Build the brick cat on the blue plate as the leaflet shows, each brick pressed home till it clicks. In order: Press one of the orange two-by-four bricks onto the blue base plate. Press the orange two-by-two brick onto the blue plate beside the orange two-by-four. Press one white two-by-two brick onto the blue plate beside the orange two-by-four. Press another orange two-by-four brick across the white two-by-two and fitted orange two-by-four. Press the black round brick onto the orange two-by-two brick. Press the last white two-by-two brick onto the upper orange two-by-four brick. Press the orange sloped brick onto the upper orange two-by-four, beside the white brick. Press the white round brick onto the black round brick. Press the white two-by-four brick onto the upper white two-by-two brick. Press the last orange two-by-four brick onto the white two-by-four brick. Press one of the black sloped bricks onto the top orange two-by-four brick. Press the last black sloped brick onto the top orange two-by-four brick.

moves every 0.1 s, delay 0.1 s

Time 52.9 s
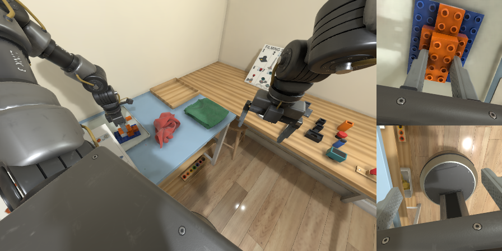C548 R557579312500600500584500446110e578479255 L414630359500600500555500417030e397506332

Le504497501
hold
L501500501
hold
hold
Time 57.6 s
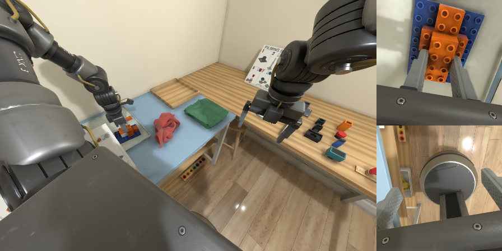C548 R557580312500600500584500446110e577479256 L413631360500600501555501417030e397507334

hold
hold
hold
L500501499
L500498499
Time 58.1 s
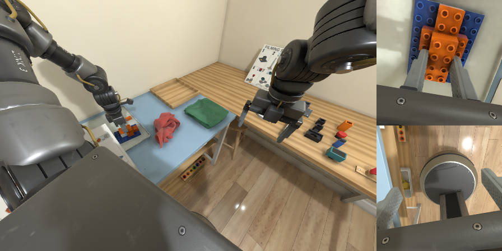C548 R557579312500600500584500446110e577479255 L414631360500600501555501417030e397507334

L500496500
L500495500
L500496499
hold
L500500500
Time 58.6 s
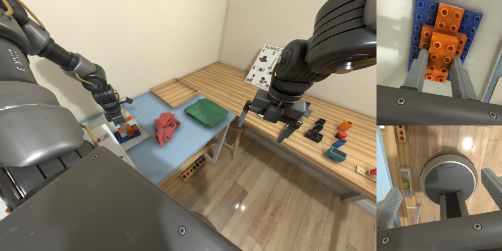C548 R557579312500600500584500446110e577479255 L413630359500600500555500417030e397505332

L501500501
hold
hold
hold
L500501500
L500503500
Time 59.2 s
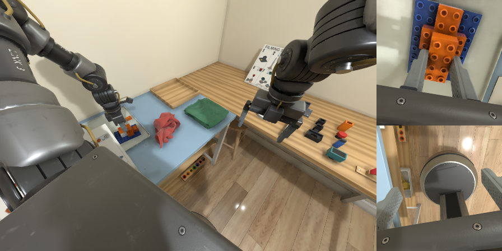C548 R557579312500600500584500446110e577479255 L414630360500600500555500417030e397505333

L500504500
L501505500
L501506499
L500507499
L500511499
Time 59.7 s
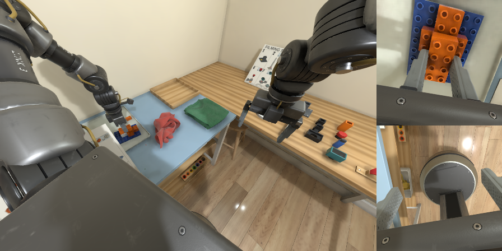C548 R557579312500600500584500446110e577479256 L414632360499600501555501417030e397507334

L500514499
L500517499
hold
L500516499
L500511499e501505503
